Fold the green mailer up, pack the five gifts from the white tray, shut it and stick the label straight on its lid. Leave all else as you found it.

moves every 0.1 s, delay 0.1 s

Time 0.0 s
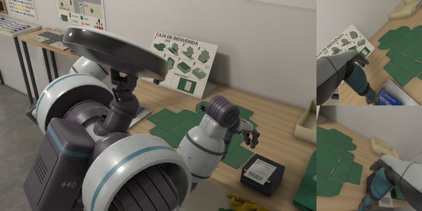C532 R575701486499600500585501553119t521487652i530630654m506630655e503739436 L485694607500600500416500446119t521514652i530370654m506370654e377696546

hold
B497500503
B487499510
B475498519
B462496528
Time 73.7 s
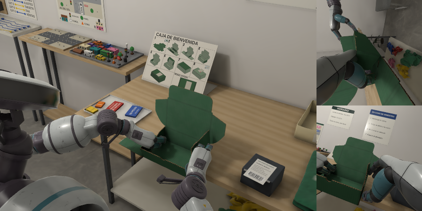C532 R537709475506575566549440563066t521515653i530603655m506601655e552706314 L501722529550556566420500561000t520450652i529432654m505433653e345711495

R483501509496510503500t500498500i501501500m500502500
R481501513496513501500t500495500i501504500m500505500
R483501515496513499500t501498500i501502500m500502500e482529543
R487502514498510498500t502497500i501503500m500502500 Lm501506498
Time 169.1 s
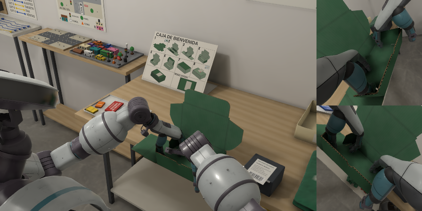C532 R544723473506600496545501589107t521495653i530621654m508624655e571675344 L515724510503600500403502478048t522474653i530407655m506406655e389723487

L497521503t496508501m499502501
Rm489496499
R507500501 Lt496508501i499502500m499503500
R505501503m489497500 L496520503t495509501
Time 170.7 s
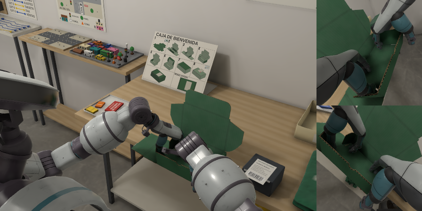C532 R544725474508600496548500588107t521495653i530621654m504623654e570677346 L515724510501600500403502477047t522475653i530409654m506408655e390722487

R508501498m500504500e502495495 Lt494510500i500499500
R508501498e502495495
R509501498m499503500e502496495 Lt493510501
R509501498
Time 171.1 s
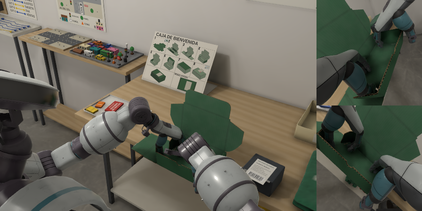C532 R546725473508600496548500588108t521495653i530621654m507624654e571676344 L515724510502600500403502477047t522476653i530409654m506408654e390722487

R509500498
R509500498m496502500 Li500499501
R509500498m495502500 Lm499504501
Rm494501500 Lt493509500
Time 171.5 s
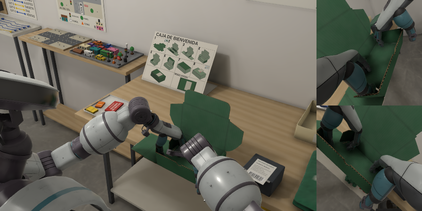C532 R547724472508600496547500588108t521495653i530621654m509626655e571675343 L515724510502600500403502477047t521476653i530409655m506410655e390723487

Lm499502500
Rm493499499 Li500499500
Lt495508500m500501500
Rm492499499
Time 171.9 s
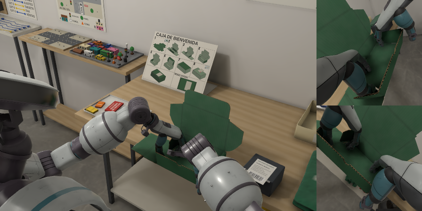C532 R547725472507600496547500588108t521495653i530621654m509625654e571675342 L515724510502600500403502477048t520478653i530408655m505410654e389723487

Rm492499500 Lt496506500m500500501
Rm491498500 Lt497505500m500499501
hold
Lt498504501m500498501
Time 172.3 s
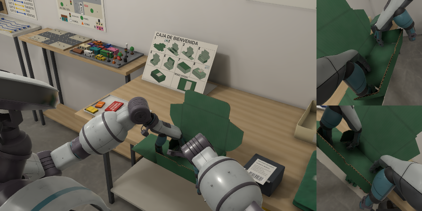C532 R547725472507600496546501589108t521495653i530621654m507625654e571675342 L514724510502600500403502478050t519479653i530408655m506410654e389723487

Rm492497500 Lt499503501
Rm492497500 Li499501500
R507502500 Lt499502500m500498501
R507503500m492497500 Lt500502500
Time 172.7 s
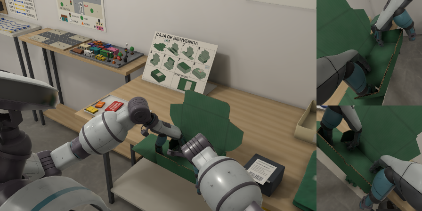C532 R546725472507600496546500589108t521495653i530621654m506624655e571675342 L514724510502600500403502478049t519478654i530407655m506410654e389723487

R507505500 Lm500497501
R507506499 Lt501502500i499502500
R508506499 Lt501501500
R508507499 Li499503500
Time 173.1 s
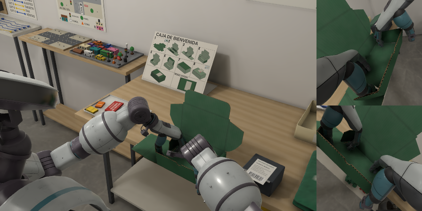C532 R546725472508600497546499589107t521495653i530621654m505624654e571675342 L514724510502600500402502478050t519477653i530406655m506409654e389723487

Rm493497500 Lt502501501m500497501
Li499504500
Lt503501501
Lt503501501i499505500
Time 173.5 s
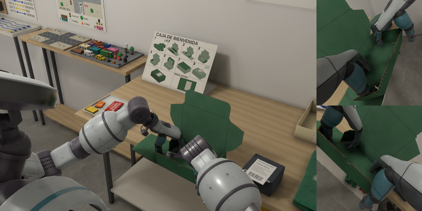C532 R546725472509600497546499589107t521495653i530621654m505624654e571676342 L514724510501600500402501478049t520477653i530406655m506408655e390722487

Lt503500501i499505499
R507505500
R506505500 Lt503500500i499506499
R506505501i501499500m494497501 Lt503500500m500498501
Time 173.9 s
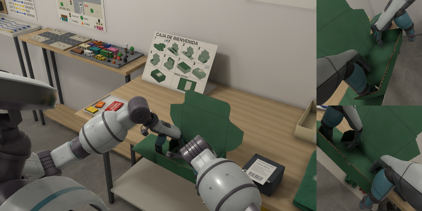C532 R546725472509600497546498589107t521495653i529621654m505624654e571676342 L514724510501600500402501478048t520476654i529410654m506408654e390722488

R505505501
R505505501 Lt504500500i500502500
R504505501
R504505501m496498500 Lt504499500i500501500
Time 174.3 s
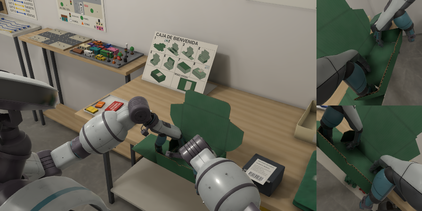C532 R546725473509600497547498588107t521495653i530620654m504623654e571676343 L514724510501600500402501478048t521477653i529410654m506408654e390722488

R503505502
R503505502i501500501m497498501 Lm499498501
R502504502m498499501 Lt504498501
R502504502i501501500 Li500500501
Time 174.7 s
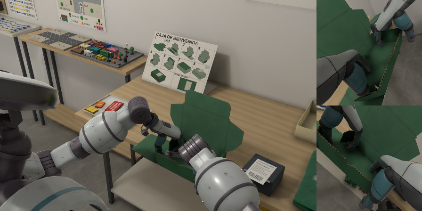C532 R546725473509600497548498588107t521495653i530620655m503623655e571676344 L514724510501600500402501478048t521477653i529410654m506408654e390722488

R502505503m499499500 Lt505498501
R502505502
Lt505498500i500499500m499499501
Ri500501500m501500500
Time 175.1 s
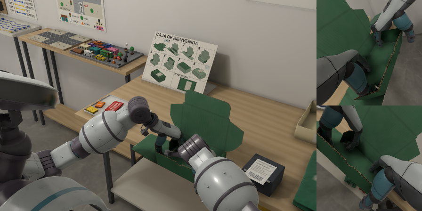C532 R546725473509600497549499587107t521495653i530621655m503623655e570677344 L514724510501600500402501478048t521477653i530410655m506407655e389722488

hold
Lt505497500i500498500
R502504502 Lm500500501
hold
R501503503m501500500
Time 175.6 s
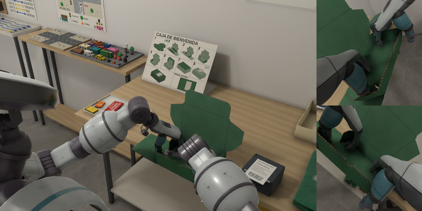C532 R545725473509600497549499587107t521495653i530621655m505623655e570677344 L514724510501600500402501478048t521476653i530409654m506407654e390722488

R500503503
R500502504 Li500498500
R500501503 Li500497501
R500501503m499500500
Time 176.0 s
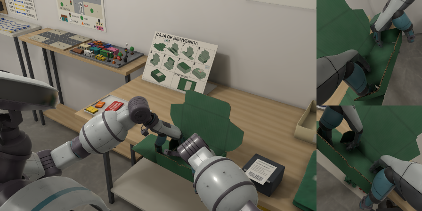C532 R545725474508600496549499587107t521495653i530621655m506623655e570677345 L514724510501600501402501478048t521477653i530409654m506407654e389722488

R499500503 Lm500501502
R499500504 Lt505496501m500501501
hold
Li500496501
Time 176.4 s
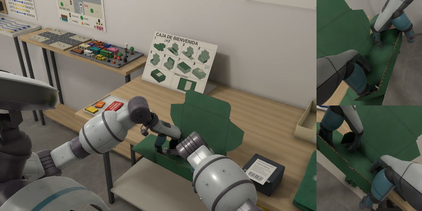C532 R544725474508600496549500587107t521495653i530621655m506624655e570677347 L514724510501600501402501478048t522476654i530409655m506408655e389722488

hold
hold
Rm499500499 Lt504496499i500496500
hold
Li500495500
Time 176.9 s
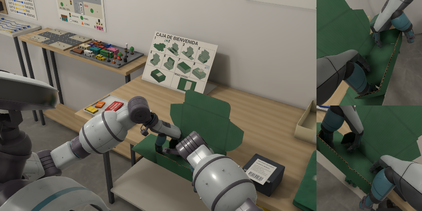C532 R544725474508600496549500587107t521495653i530621655m506624654e570677347 L514724510501600500402501478048t522476654i530409655m506408655e389722488

R502503502 Lm499502500
hold
Rm500500501
R502502502
hold
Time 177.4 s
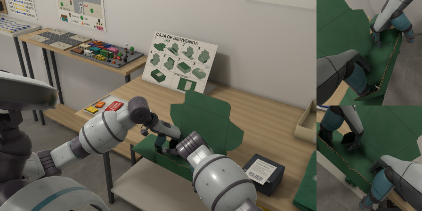C532 R544725474508600496549500587107t521495653i530621655m506623655e570677347 L514724510501600500402501478048t522476653i530408654m505408654e389722488

R503502501500498500500t500502500i500499500m500498500 Lt504495500
R507502498500488500500t500503501m500499500 Li500497501
R512501494499479500500t500507501i500497500m500498500e506485475 Lm500501501
R516500492499474501500t500512501i500494501m500497500e507480471
R516500493500474501500t501516501i500491501m500495500
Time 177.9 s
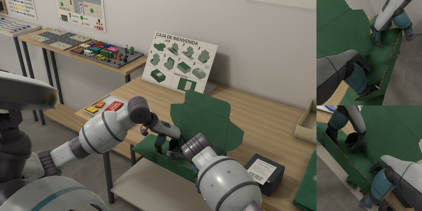C532 R547724473510599497530500595101t521499654i530619655m506622655e572672339 L514724510501600500402501478048t522476653i530408655m505408654e389722487

R514500497500477501500t501522500i500486501m499491500 Lt503495500m501501501
R511500500500481502500t501515500m499491500
R509501503500485502500t500513499i500490500m499492500
R507502504500487502500t500502500i500498500m500496500
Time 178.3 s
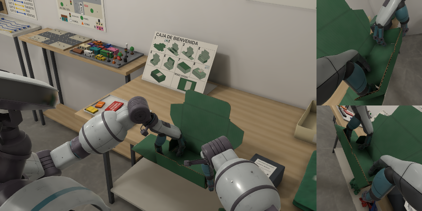C532 R551723471509600500499500600069t522521654i530605656m506615655e573668334 L514724510501600500402501478048t522476653i530408655m506408655e389722488

R507502505499488502500t500507498i500492498m500489499
R507501506499489502500t499491500i500505499m500501500
R506501506499489502500t499491499i500502499m500502500 Li499497500m500501500
R506501506500489501500t499492500i500501500
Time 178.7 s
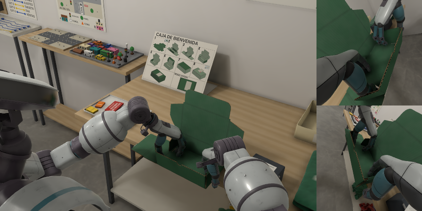C532 R553723472507600501481500598064t522522653i530602655m506610654e573667335 L514724510501600500402501478048t522476653i530408655m506408655e389722488

R506502506499487501500t500501500i500496500
R506502506499485502500t500504500i500494500
R506502506498483502500t500504500i500495500e500499513 Lt502494500
R506502506498482502500t500505500i500499500e500499516 Li499498501
